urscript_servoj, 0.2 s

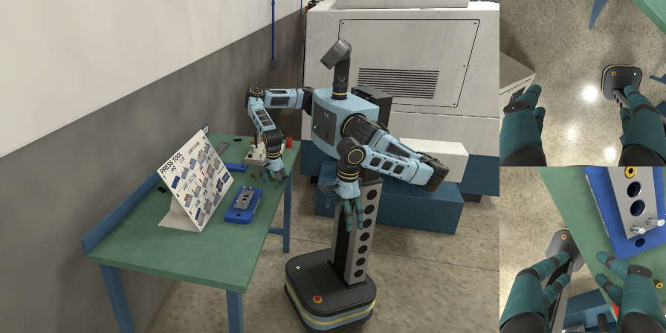R joints 98 8 -105 101 -81 77 -32, 357 42 962, -5 -3 -100, 53 -85 0, 38, tips 19 -27 131, 19 27 131, -19 27 131, -19 -27 131. L joints 121 110 -99 119 -89 113 -79, 296 482 1081, 0 0 -100, 0 -100 0, 112, tips 19 66 131, 19 -66 131, -19 -66 131, -19 66 131. Torso joints 734. Base. Camera 833 1247 1738, -26 -84 -47, -95 31 -3
servoj([1.7143, 0.1454, -1.8243, 1.7576, -1.4220, 1.3480, -0.5628]) # right
rq_move(169) # right
set_thumb([0.019, -0.027, 0.131]) # right
set_index([0.019, 0.027, 0.131]) # right
set_middle([-0.019, 0.027, 0.131]) # right
set_ring([-0.019, -0.027, 0.131]) # right
servoj([2.1101, 1.9139, -1.7280, 2.0819, -1.5531, 1.9649, -1.3848]) # left
rq_move(0) # left
set_thumb([0.019, 0.066, 0.131]) # left
set_index([0.019, -0.066, 0.131]) # left
set_middle([-0.019, -0.066, 0.131]) # left
set_ring([-0.019, 0.066, 0.131]) # left
set_torso([0.734])
set_base([0.000, 0.000, 0.0000])

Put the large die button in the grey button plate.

servoj([1.7102, 0.1446, -1.8255, 1.7450, -1.4204, 1.3487, -0.5749]) # right
rq_move(168) # right
set_index([0.019, 0.028, 0.131]) # right
servoj([2.1074, 1.9011, -1.7345, 2.0724, -1.5537, 1.9584, -1.3822]) # left
set_base([-0.037, 0.000, -0.0006])
